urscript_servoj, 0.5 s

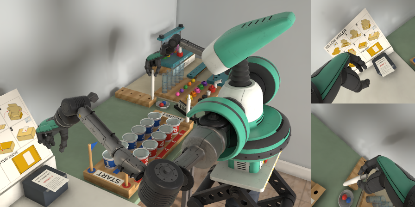R joints 61 59 -36 84 64 -71 7, 612 -395 217, 2 -1 -100, 99 11 2, 13, tips 15 32 124, 24 61 125, 6 61 126, -10 41 61, -22 40 55. L joints 91 92 -67 108 83 -68 19, 491 434 311, 5 0 -100, -100 -1 -5, 28, tips 15 -25 124, 24 -68 125, 6 -69 125, -10 -40 66, -21 -39 59. Torso joints 238. Base. Camera -241 1103 998, 42 -76 -49, -87 -50 2
servoj([1.0647, 1.0370, -0.6323, 1.4709, 1.1254, -1.2309, 0.1160]) # right
rq_move(220) # right
set_thumb([0.015, 0.032, 0.124]) # right
set_index([0.024, 0.061, 0.125]) # right
set_middle([0.006, 0.061, 0.126]) # right
set_ring([-0.010, 0.041, 0.061]) # right
set_little([-0.022, 0.040, 0.055]) # right
servoj([1.5959, 1.5990, -1.1627, 1.8891, 1.4501, -1.1912, 0.3286]) # left
rq_move(180) # left
set_thumb([0.015, -0.025, 0.124]) # left
set_index([0.024, -0.068, 0.125]) # left
set_middle([0.006, -0.069, 0.125]) # left
set_ring([-0.010, -0.040, 0.066]) # left
set_little([-0.021, -0.039, 0.059]) # left
set_torso([0.238])
set_base([0.000, 0.000, 0.0000])

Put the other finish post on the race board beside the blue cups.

servoj([0.8985, 1.2262, -0.6349, 1.9110, 1.1095, -1.2042, 0.4516]) # right
rq_move(255) # right
set_thumb([0.015, 0.036, 0.123]) # right
set_index([0.024, 0.060, 0.125]) # right
set_middle([0.006, 0.058, 0.124]) # right
set_little([-0.021, 0.040, 0.055]) # right
servoj([1.5946, 1.5979, -1.1639, 1.8894, 1.4478, -1.1898, 0.3301]) # left
set_ring([-0.010, -0.041, 0.065]) # left
set_little([-0.022, -0.040, 0.058]) # left
set_base([0.000, 0.000, -0.0003])
